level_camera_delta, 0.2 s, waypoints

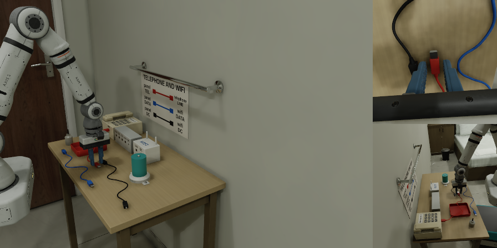R -368 574 1154, 0 100 -1, -79 -1 -61, 26. Base. Camera 598, 0 33 94, 100 -1 0

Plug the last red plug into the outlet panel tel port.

R498513502500500500499 B500500500
